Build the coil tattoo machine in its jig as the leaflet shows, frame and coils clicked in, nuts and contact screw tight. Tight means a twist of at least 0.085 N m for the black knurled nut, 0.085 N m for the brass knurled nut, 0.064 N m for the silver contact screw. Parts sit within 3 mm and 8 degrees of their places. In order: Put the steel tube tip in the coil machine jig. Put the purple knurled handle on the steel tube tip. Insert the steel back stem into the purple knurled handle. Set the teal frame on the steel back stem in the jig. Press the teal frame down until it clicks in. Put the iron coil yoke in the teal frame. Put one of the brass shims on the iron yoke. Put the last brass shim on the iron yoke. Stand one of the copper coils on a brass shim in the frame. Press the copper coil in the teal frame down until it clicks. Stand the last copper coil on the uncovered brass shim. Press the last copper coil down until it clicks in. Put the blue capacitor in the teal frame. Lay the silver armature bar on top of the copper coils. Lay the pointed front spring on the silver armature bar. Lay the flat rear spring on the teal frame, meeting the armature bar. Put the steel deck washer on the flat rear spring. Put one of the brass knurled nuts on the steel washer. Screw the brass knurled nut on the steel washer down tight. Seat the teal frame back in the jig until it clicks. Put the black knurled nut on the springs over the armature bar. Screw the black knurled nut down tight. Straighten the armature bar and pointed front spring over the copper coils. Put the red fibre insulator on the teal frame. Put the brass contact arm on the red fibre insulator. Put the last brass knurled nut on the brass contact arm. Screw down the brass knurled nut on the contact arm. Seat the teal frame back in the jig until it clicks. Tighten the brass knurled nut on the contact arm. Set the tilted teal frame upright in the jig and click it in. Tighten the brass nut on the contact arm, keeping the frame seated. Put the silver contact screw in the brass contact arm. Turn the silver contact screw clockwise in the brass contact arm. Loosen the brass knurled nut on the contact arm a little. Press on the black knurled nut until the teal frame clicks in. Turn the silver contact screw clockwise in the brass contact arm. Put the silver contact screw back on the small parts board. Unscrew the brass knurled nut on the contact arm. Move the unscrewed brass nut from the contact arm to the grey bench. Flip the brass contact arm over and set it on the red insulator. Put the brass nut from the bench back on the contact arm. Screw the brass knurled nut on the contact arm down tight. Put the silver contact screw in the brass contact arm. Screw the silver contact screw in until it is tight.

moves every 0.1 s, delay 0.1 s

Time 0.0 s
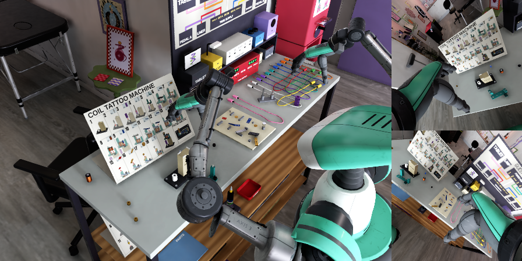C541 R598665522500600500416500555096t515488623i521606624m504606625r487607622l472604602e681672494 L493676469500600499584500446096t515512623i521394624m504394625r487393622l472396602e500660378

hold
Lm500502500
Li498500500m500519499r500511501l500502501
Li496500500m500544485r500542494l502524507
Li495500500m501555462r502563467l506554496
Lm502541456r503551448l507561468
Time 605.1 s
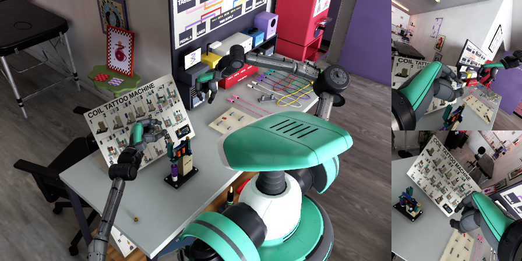C541 R507688519499600499415500552010t515529624i515565626m506543574r490540566l479539560e611658501 L469685473569532564552540424009t515470625i515436625m507456574r490460566l478461560e438703343

L506494509485489506500
R499500500 L508495510485489506500
L509496509484489506500
L510497509485489506500e497479531
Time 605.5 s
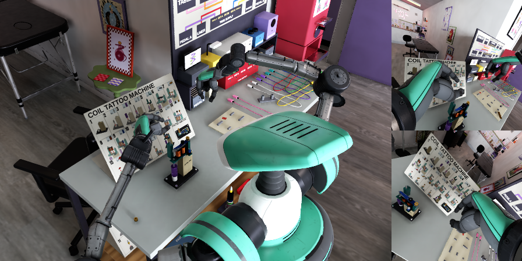C541 R507688520500600499415501553010t515529624i515565626m506543574r490540566l479539560e611658501 L471684476557551565560529425009t515470625i515436625m507456574r490460566l478461560e436696350

L510497509485490507500e498476532
L509498510485490507500e500474533
L509499509484490506500e503475536
L508500509485490506500
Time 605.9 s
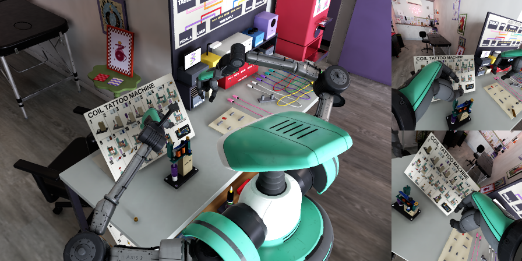C541 R507688520500600499415501553010t515529624i515565626m506543574r490540566l479539560e611659501 L474684480540570559569518430009t515470625i515436625m507456574r490460566l478461560e435685366

L509501509485490507500
L508501509485490507500
L508502508485490507500
L508506508485489506500
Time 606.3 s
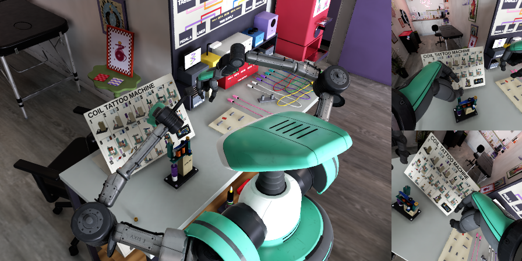C541 R507688520500600499415501553010t515529624i515565626m506543574r490540566l479539560e611659501 L476684483528583549576512437009t515470625i515436625m507456574r490460566l478461560e438678377

L510510510484489506500
L510515511484490506500
L510520511485490507500
L509525511485490507500
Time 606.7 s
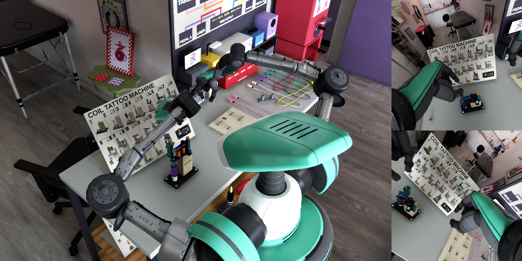C541 R507688520500600499415501553010t515529624i515565626m506543574r490540566l479539560e611659501 L479689486514593532584506446009t515470625i515436625m507456574r490460566l478461560e445670391

L509528510485490507500e525490531
L509529510485490506500e528487529
L508528510486491506500e529488527
L507527508489492505500e524497523
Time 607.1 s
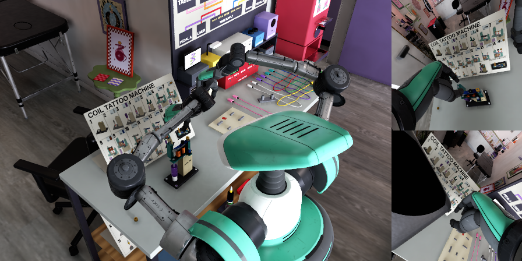C541 R507688520500600499415501553010t515529624i515565626m506543574r490540566l479539560e611659501 L483701490501599511591504459009t515470625i515436625m507456574r490460566l478461560e458664406

L504522505493495503500
L502517502496498502500
L500509500
L500502500500500500500
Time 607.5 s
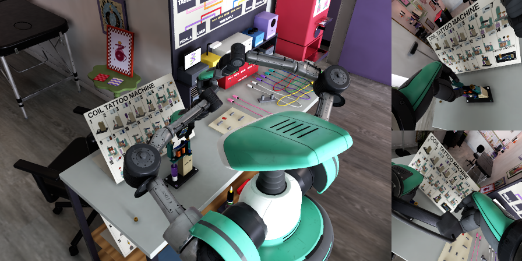C541 R507688520500600499415501553010t515529624i515565626m506543574r490540566l479539560e611658501 L484709492496600501593504464009t515470625i515436625m507456574r490460566l478461560e462666410

L500499500
hold
hold
hold
L501508500t500496499i500501500
